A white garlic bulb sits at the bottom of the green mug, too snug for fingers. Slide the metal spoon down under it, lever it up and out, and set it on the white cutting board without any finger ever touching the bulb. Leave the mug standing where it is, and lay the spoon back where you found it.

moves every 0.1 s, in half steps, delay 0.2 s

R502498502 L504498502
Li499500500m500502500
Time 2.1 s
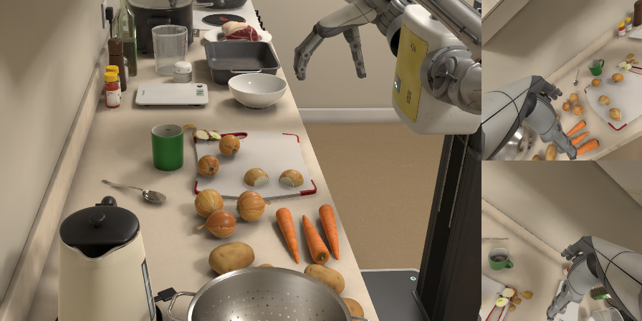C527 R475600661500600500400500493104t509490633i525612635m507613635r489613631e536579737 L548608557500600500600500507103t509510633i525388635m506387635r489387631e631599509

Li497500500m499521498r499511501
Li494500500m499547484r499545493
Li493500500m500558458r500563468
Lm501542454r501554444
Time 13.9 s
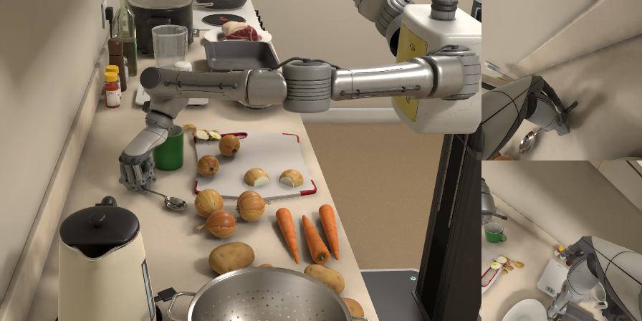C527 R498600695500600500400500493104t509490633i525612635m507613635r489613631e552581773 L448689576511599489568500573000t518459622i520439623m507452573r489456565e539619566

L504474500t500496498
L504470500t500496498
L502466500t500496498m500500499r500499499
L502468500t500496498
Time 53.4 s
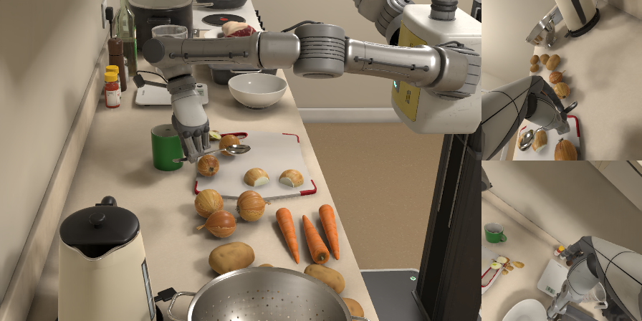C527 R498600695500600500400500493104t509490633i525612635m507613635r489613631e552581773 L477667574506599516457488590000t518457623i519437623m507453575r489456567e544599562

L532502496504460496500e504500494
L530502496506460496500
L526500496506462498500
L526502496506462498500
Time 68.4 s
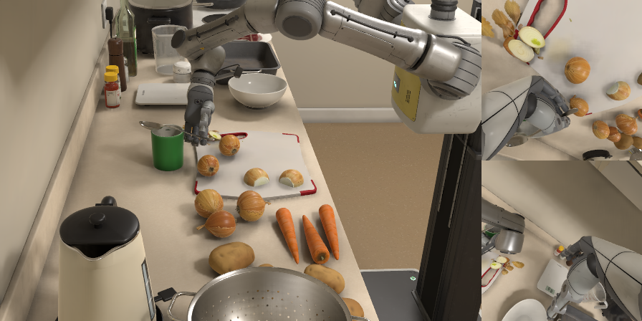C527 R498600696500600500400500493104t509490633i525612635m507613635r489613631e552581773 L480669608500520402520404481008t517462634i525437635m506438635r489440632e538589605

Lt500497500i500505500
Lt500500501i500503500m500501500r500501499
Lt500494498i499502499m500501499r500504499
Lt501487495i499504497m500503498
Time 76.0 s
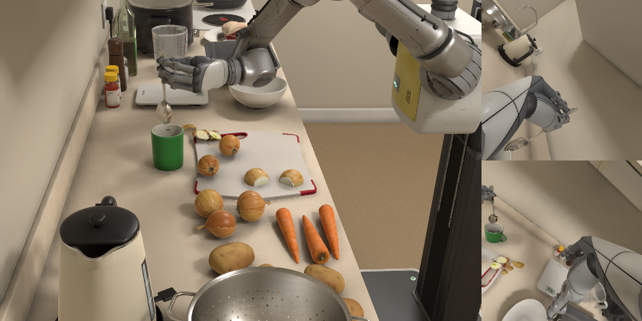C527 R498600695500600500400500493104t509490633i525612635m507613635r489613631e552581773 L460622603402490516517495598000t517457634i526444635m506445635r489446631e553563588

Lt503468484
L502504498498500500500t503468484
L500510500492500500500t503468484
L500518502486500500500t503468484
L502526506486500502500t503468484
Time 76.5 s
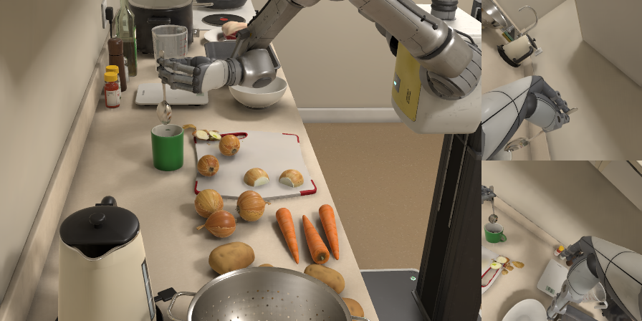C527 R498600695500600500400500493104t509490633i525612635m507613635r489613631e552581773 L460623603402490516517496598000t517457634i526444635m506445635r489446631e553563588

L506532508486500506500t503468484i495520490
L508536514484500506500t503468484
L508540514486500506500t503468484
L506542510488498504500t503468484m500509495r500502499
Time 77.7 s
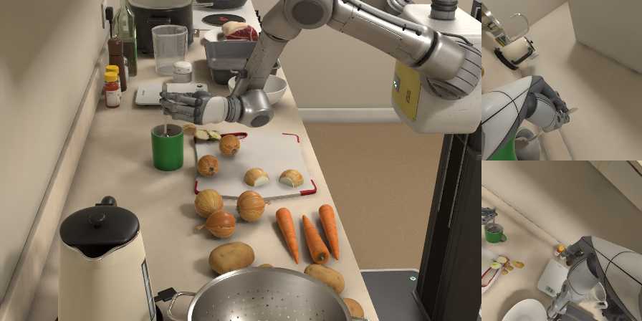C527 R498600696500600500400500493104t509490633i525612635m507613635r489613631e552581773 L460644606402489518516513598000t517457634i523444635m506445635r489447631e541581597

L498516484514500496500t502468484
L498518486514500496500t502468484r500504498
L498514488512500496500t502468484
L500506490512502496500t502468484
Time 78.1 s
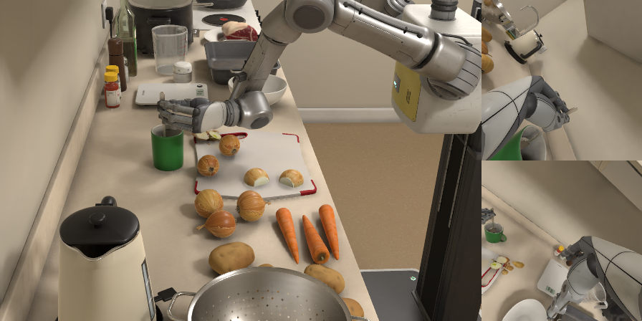C527 R498600695500600500400500493104t509490633i525612635m507613635r489613631e552581773 L459648602402490516516501599000t517457634i523444635m506445635r489447631e541582593

L500502492512502494500t502468484
L500496492514502494500t501468484
L500490490516502494500t501468484i497519491
L498484488516502494500t501468484
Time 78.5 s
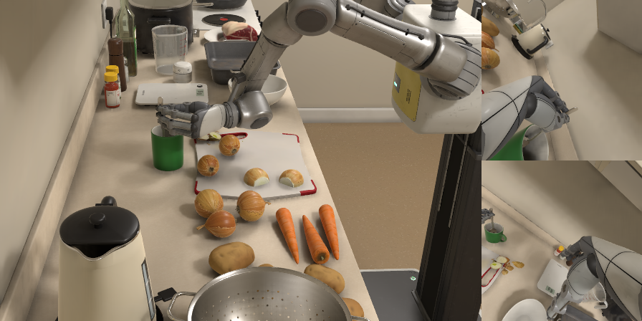C527 R499600695500600500400500493104t509490633i525612635m507613635r489613631e552581773 L458650600402491516517492598000t517457634i523444635m506445635r489446631e541582589

L498480484518502494500t501468484
L498482482520500494500t501468484
L498484482520500494500t501467484
L496486480520500494500t501467484
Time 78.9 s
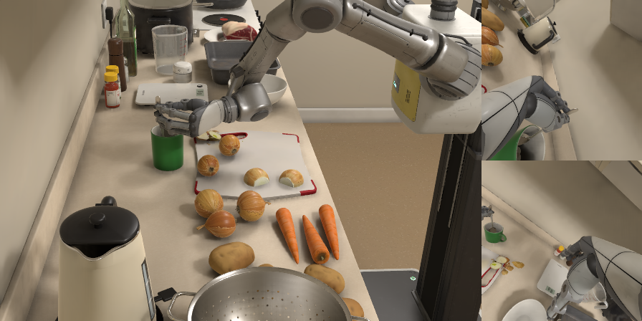C527 R498600695500600500400500493104t509490633i525612635m507613635r489613631e552581773 L457648598402494517517479596000t517458634i526445635m506445635r489445631e545578583

L496490480520500494500t501467484
L498492482520500494500t501467484r500507497
L498496484518500494500t501467483
L500500488514500494500t501467484
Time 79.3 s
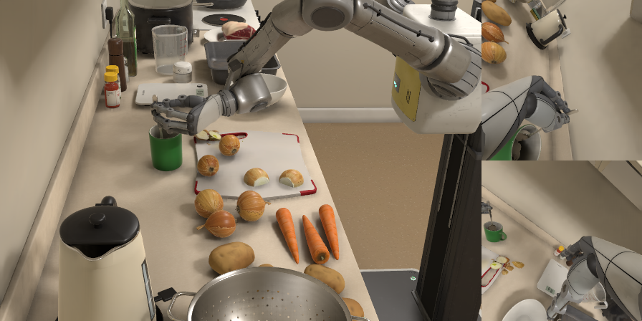C527 R498600695500600500400500493104t509490633i525612635m507613635r489613631e552581773 L456646594401496516516467593000t517458634i526446635m506445635r489444632e548575575

L500508490510500496500t502467484e500506492
L500516490510500496500t502467484e496512494
L500522492510500496500t502467484e494516490
L502524494510502496500t502467484e494518490
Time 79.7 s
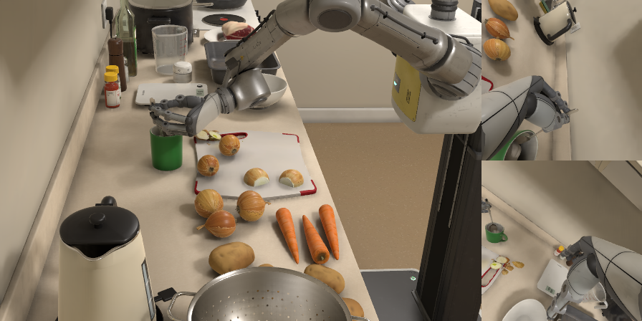C527 R498600695500600500400500493104t509490633i525612635m507613635r489613631e552581773 L456646591401498515514455588000t517458634i526445635m506445635r489445632e550575571

L502520496508502498500t502467484
L504518498506500498500t502467484
L502510498506500498500t502467484
L500502494506500498500t502467484
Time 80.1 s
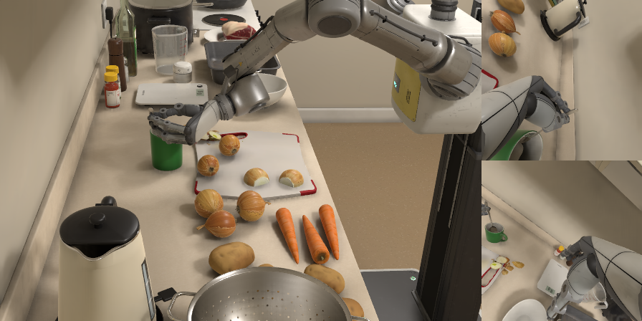C527 R498600695500600500400500493104t509490633i525612635m507613635r489613631e552581773 L455651590401499515514448585000t517458634i526445635m506445635r489445632e550577568

L500494490508500498500t502467484
L500490490508500498500t502467484
L500486490510500496500t502467484i494518491r500507497
L500486490510500496500t502467484
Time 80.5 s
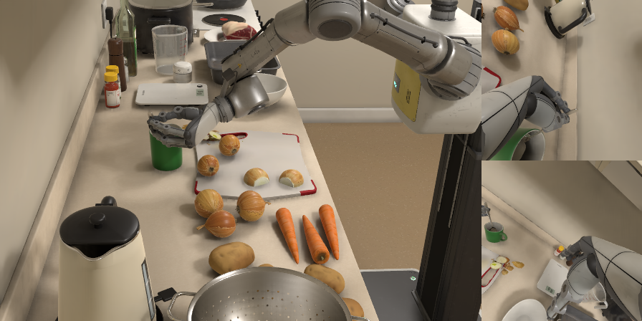C527 R498600695500600500400500493104t509490633i525612635m507613635r489613631e552581773 L455653589401499515513445582000t517458634i526445635m506445635r489445632e550578566

L500486490510500496500t502467484
L498488490512500496500t502467484
L498490488512500498500t502467484i495518491
L500492490512500496500t502467484
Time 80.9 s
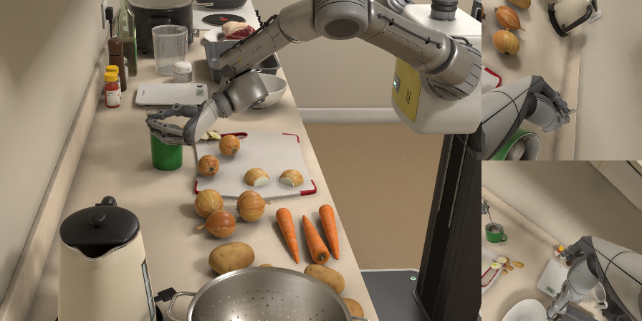C527 R498600695500600500400500493104t509490633i525612635m507613635r489613631e552581773 L454650587401501515511438578000t517458634i525445635m506445635r489445632e553577563

L502496492512500496500t502467484
L502504494510500498500t502467484
L502514496508502498500t502467484e494510498
L502522498510502496500t502467484r500508496
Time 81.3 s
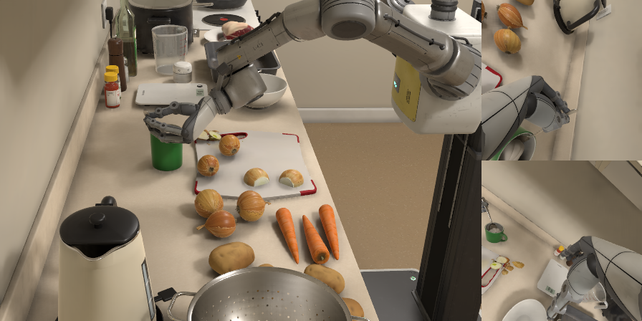C527 R498600695500600500400500493104t509490633i525612635m507613635r489613631e552581773 L454649585401502515510432573000t517458634i526445635m506445635r489445632e556576559

L502522502510500496500t502467484
L504520502t502467484
L504514502504500498500t502467484r500507497
L502506498506500498500t502467484r500506497
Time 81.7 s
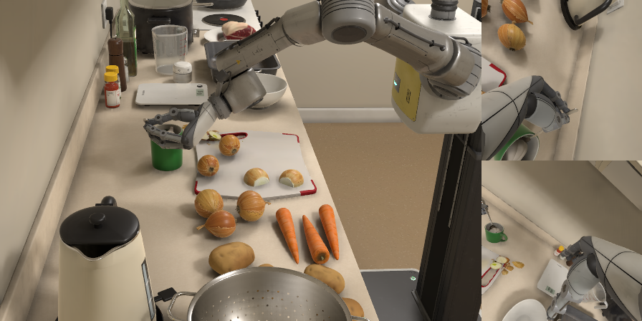C527 R498600695500600500400500493104t509490633i525612635m507613635r489613631e552581773 L454653585401503515508427567000t517458634i526445635m506445635r489446632e555578558

L500498494508500498500t502467483i495518490
L500494492508500498500t502467484
L500494490512500496500t502467484
L500496490514502494500t502467484i497517492
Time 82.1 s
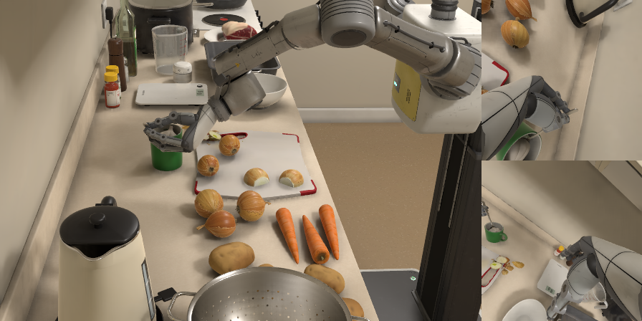C527 R498600695500600500400500493104t509490633i525612635m507613635r489613631e552581773 L453655584401503515507424564000t517458634i525445635m506445635r489446631e555579557

L500498488518502494500t501467484
L500500488520500494500t501467484
L500502492516500496500t501467484i494518490e504504492
Lt501467484i493518490
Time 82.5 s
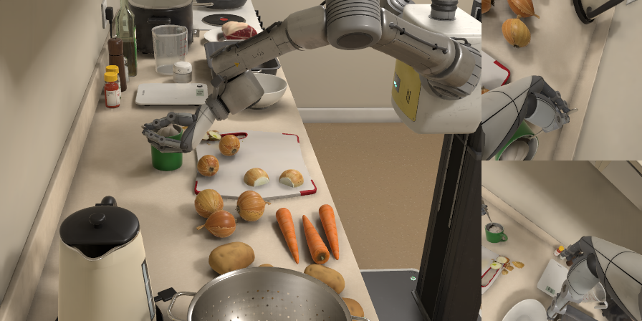C527 R498600695500600500400500493104t509490633i525612635m507613635r489613631e552581773 L453655582401505516505417556000t517458634i527445635m506445635r489446631e558579553

Lt501467484
Lt501467484i498516492
Lt501467484
L504498500502500500500t501467484i500515494
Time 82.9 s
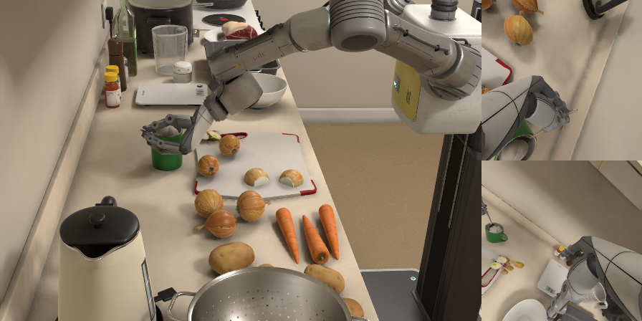C527 R498600695500600500400500493104t509490633i525612635m507613635r489613631e552581773 L452656581402506516503414551000t517458634i523445634m506445635r489446631e559579551

Lt501467484i504512495
L502500500504500498500t501468484i502514494
L502502500508500498500t500468484i496517491
L502506498512500496500t500468484i495518491
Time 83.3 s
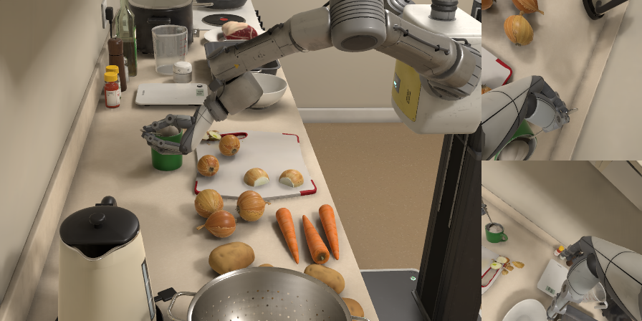C527 R498600695500600500400500493104t509490633i525612635m507613635r489613631e552581773 L453656581402506516503414550000t517457634i523444635m506445635r489446631e559579551

L502510496516502496500t500468484
L502514494522502494500t501467484i493517491
L502516492526500492500t501467484r500508496
L500516494528500492500t501467484
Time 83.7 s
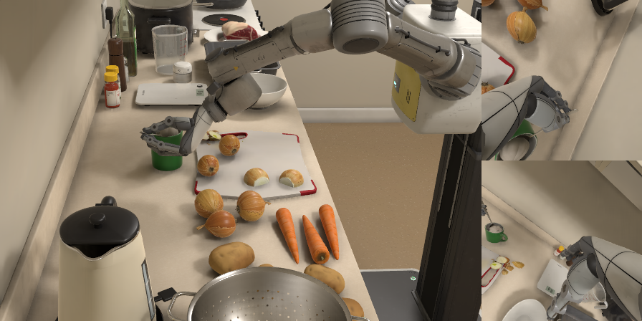C527 R498600695500600500400500493104t509490633i525612635m507613635r489613631e552581773 L452657581402507517502410543000t517458634i527446635m506445635r489445632e560581549

L500518496530500490500t500467484i496517492
L502518494530500490500t500467484
L502514496528502492500t500468484i497516492r501507497e506534472
L504508496528502492500t500468484r501505497e512540464
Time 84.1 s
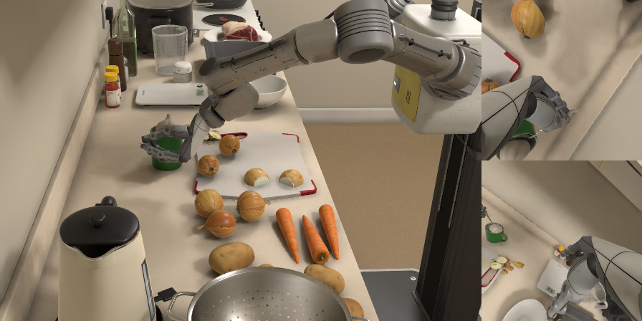C527 R498600695500600500400500493104t509490633i525612635m507613635r489613631e552581773 L452662579402509518495403524000t517458634i524445635m506445635r488446631e561584545

L508500494528504492500t500468484i498518491
L518492496522506494500t500468484i495518491r500506497
L532490498518510494500t500468484
L546490501512516496500t500468484r500506497
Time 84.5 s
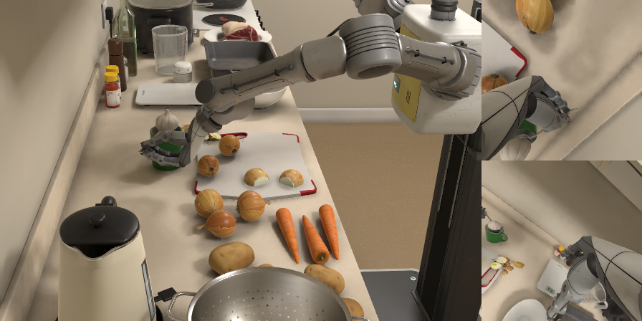C527 R498600695500600500400500493104t509490633i525612635m507613635r489613631e552581773 L452664579403511520490401506000t517457634i526445635m506445635r489446631e564590538

L558490499506520500500t500468484
L568492499502522502500t500468484
L574496501498524502500t500468484
L578500503496526502500t500468484
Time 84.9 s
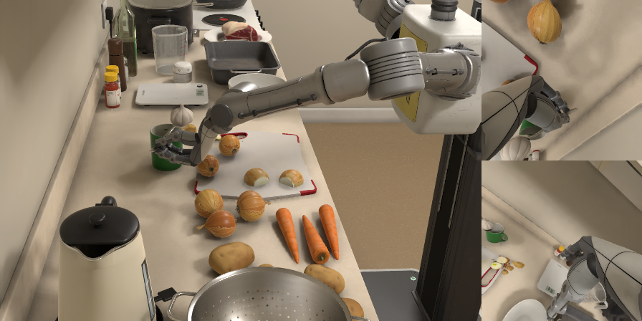C527 R498600695500600500400500493104t509490633i525612635m507613635r489613631e552581773 L460662578406512531486401496000t517457634i526445635m506445635r489446631e574597527

L578500505496526502500t500468484
L574502505496526504500t500468484
L568504507494522504500t500468484
L556512507492518506500t500468484
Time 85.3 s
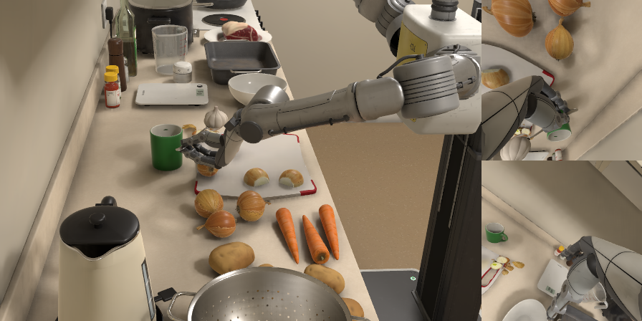C527 R498600695500600500400500493104t509490633i525612635m507613635r489613631e552581773 L474662578411511545487401500000t517457634i526445635m506445635r489445631e588601518

L544516507488514510500t500468484
L530522506484510514500t500468484
L520522508484506514500t500468484i495518491e488482510
L510520508484502512500t500468484e478478514
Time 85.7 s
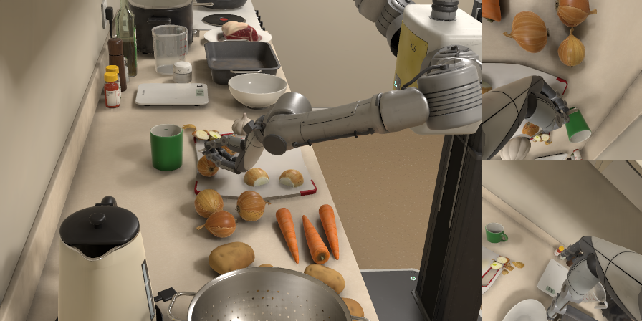C527 R498600695500600500400500493104t509490633i525612635m507613635r489613631e552581773 L488664580419510557493401508000t517457634i526445635m506445635r489446631e596603514

L506516506486500510500t500468484e476480516
L504512504490500508500t499468484i498517492r500505498e480488512
L504506504494500504500t499468484e486494508
Lt499468484i497518491
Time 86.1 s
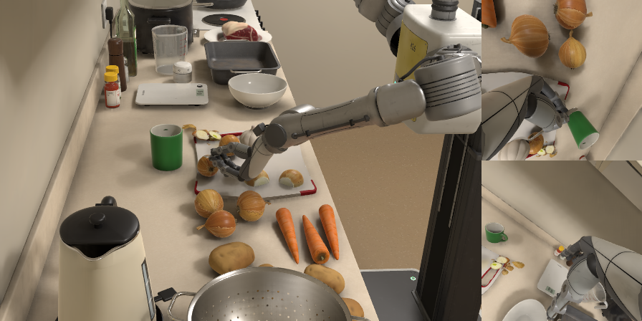C527 R498600695500600500400500493104t509490633i525612635m507613635r489613631e552581773 L491669581419509558503402520000t517457634i522444635m506445635r489446630e594599515

Lt499467484i491518490r500508496
L502498502500500500500t499467484
Lt499468484i498516492
Lt499468484r501505497
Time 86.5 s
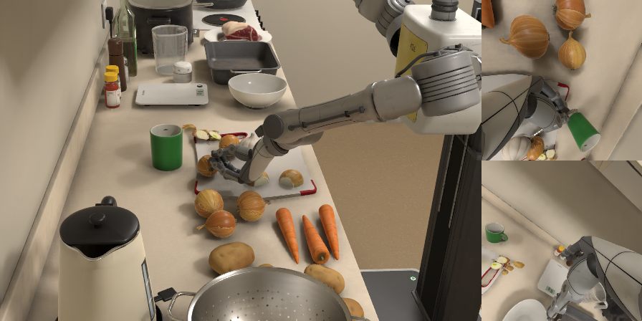C527 R498600695500600500400500493104t509490633i525612635m507613635r489613631e552581773 L491670581419509558505403522000t517457634i523445635m506445635r488446631e593598516

Lt499468484
Lt499468484
L504498506t499468484r500504498
L504498508t498468484
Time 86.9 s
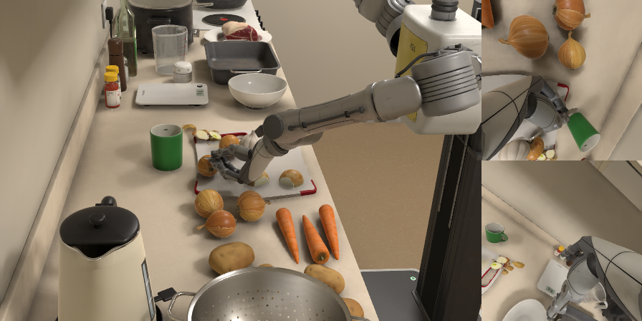C527 R498600695500600500400500493104t509490633i525612635m507613635r489613631e552581773 L491670581419509558506403523000t517457634i523444635m506445635r489447630e593598516

Lt498468484
Lt498468484
Lt498468484
Lt498468484
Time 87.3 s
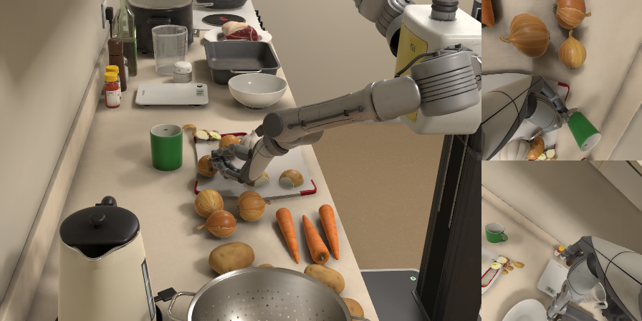C527 R498600695500600500400500493104t509490633i525612635m507613635r489613631e552581773 L491670581419509558506403523000t517457634i523444635m506445635r488446630e593598516

L504498504498500500500t498468484
L506500504494498504500t498468484
L506500504490498506500t498468484
L506500502488498506500t497468484
L504502502486498508500t497468484m500510494
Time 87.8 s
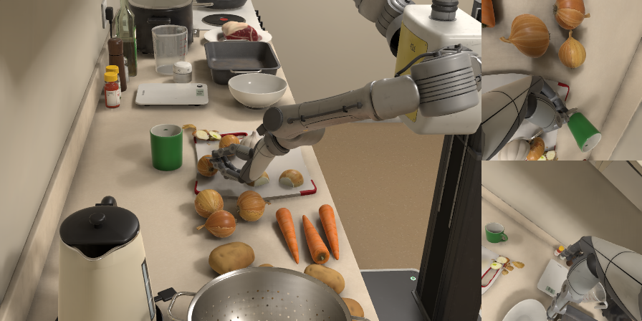C527 R498600695500600500400500493104t509490633i525612635m507613635r489613631e552581773 L491670581419509557507404526000t517457634i523444635m506445635r488446630e593598516

L504506504490498508500t497468484
L504508504492500506500t497468484m499510495
L506508504494500506500t497468484m499508496
L506502506492500506500t497468484m499509495
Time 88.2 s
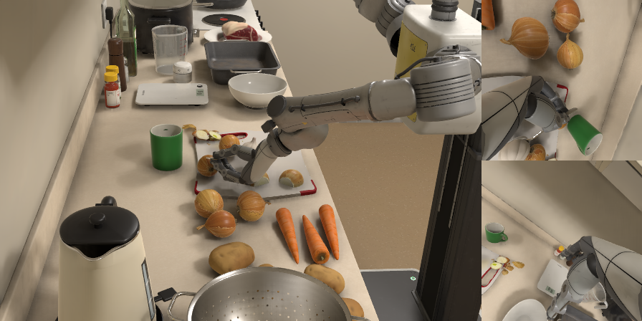C527 R498600695500600500400500493104t509490633i525612635m507613635r489613631e552581773 L492672582418509556512407534000t517457634i523444635m507445635r488446630e592601516

L508496506492500508500t497469484m500510494
L508488506490498510500t496469484m499509495
L508480508486498512500t496469484m498508496
L508472510484500514500t496469484m498508496r500503499
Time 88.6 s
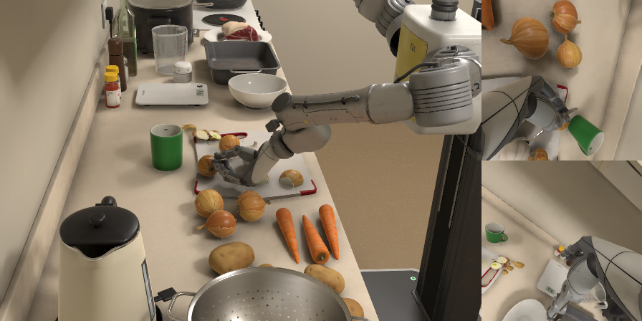C527 R498600695500600500400500493104t509490633i525612635m507613635r489613631e552581773 L492672582417508555517410539000t517457633i523444635m508445635r488447630e592603515

L508470508482500518500t496469484m499509495e494496504
L506470506480500518500t496469485m499510495
L502470502482500518500t496470485r501504498
L496474496484500516500t496470485
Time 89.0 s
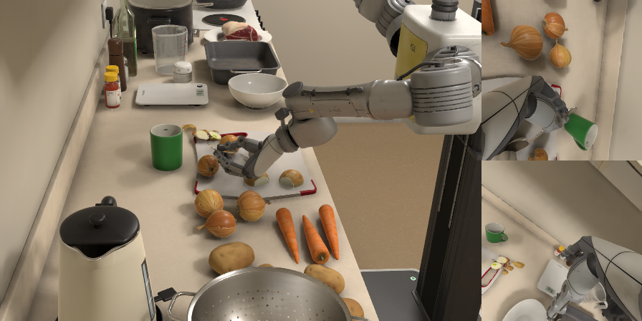C527 R498600695500600500400500493104t509490633i525612635m507613635r489613631e552581773 L494667584416506554527418551000t517456633i523443635m507445635r488446631e592603515

L490484488488500510500t495470485m500511494
L484488482494500506500t495469485m500511494
L480488478498498504500t495469485m499510495
L480484476t495469485m498508496
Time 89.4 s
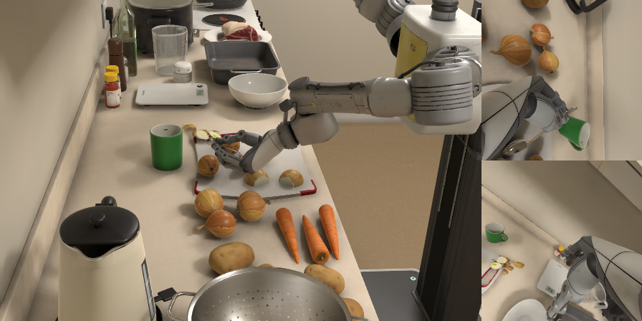C527 R498600695500600500400500493104t509490633i525612635m507613635r489613631e552581773 L492662582416504554534427559000t517457633i523443635m508445635r489447630e592603515

L484482480502500498500t495469484m498509495r500503499
L488482486t495469484m499510494
Lt495469484
Lt495470485m500511494
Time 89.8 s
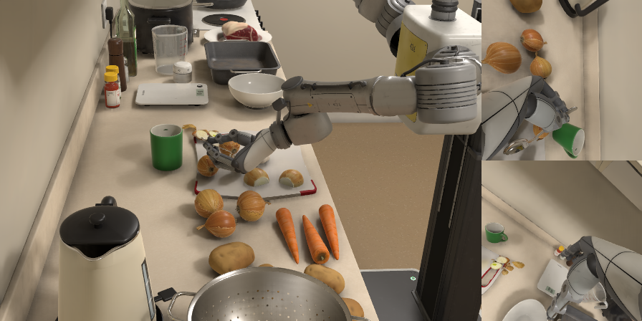C527 R498600695500600500400500493104t509490633i525612635m507613635r489613631e552581773 L488659577416504554534427559000t517456633i523443635m506445635r489447630e594602515

Lt495470485
Lt494469485m499509495
L502496500t494469484m497508496
L502488500t494469484
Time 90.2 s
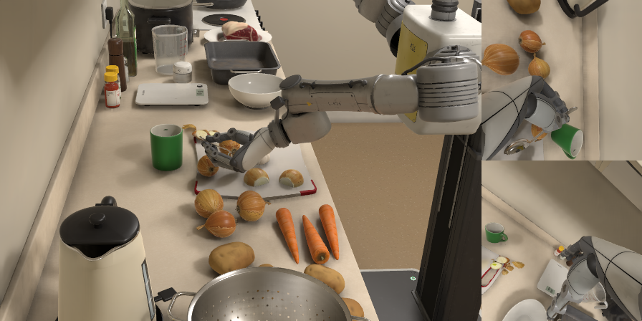C527 R498600695500600500400500493104t509490633i525612635m507613635r489613631e552581773 L487659577416504554534427559000t517457633i523443635m509445635r489447630e594601515

L502476500498502498500t494469485m498510495
L502456502496506498500t494470485m499511494
L502438502494506498500t494470485
L500422500490508496500t494470485m500512493e520458506
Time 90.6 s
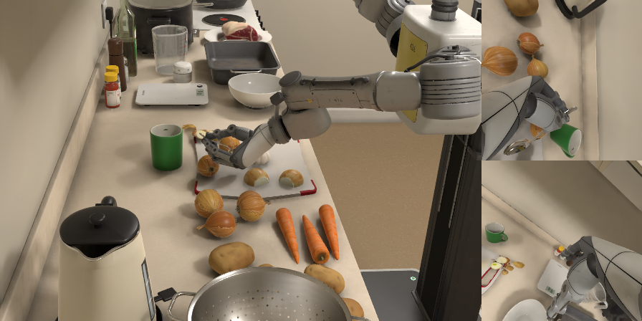C527 R498600695500600500400500493104t509490633i525612635m507613635r489613631e552581773 L487656576416505554534427559000t517456633i523443635m506445635r489447631e595600515

L498416500488510496500t494470485e520456508
L490422502486512496500t494470485
L480440502482514494500t493470485m499510494
L470458502476516494500t493470484
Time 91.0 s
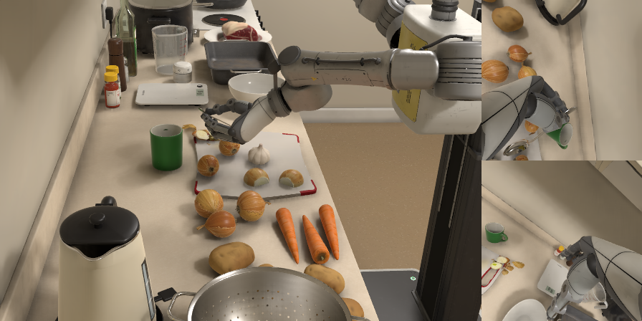C527 R498600695500600500400500493104t509490633i525612635m507613635r489613631e552581773 L487640576420512559536431563000t517457633i523443635m506445635r489447630e601591516

L462474504474518496500t493470485
L458484503472520496500t493470484m500512493
L454490503470520494500t493470485
L452492505470518492500t493470485m502513492
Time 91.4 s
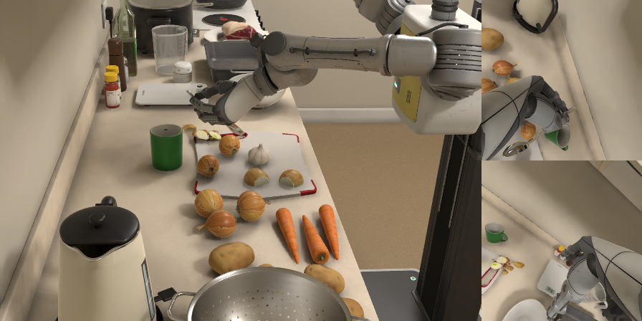C527 R498600695500600500400500493104t509490633i525612635m507613635r489613631e552581773 L480633577428526565541440569000t517457633i523443635m504446635r489447630e598587518

L448496505470518492500t493469485m503514492e442490531
L444500505470520492500t492469485e438494535
L440506505470520490500t492469485m501511494r500501500
L434514505474520488500t492469485m500509495
